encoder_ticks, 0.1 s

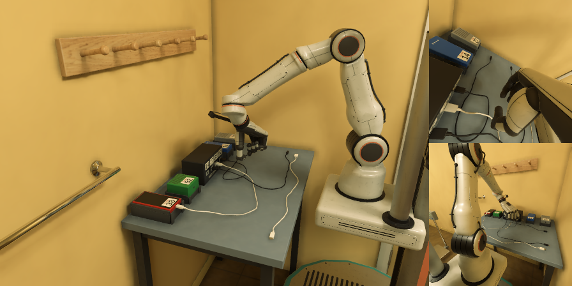R joints -17 12 113 -60 92 106, 503 5 78, 0 0 -100, -21 -98 -1, 13, tips 25 42 155, 25 91 156, 9 62 105, -14 57 94, -30 55 84. Torso joints 417. Base. Camera 70 1157 620, 42 -83 -36, -89 -45 -2
1854,2184,3337,1369,3092,3253,13,25,42,155,25,91,156,9,62,105,-14,57,94,-30,55,84,417,0,0,2048

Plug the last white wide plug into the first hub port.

1912,2166,3359,1374,3127,3273,14,24,42,155,25,91,156,9,62,106,-14,57,93,-30,56,84,417,0,0,2048
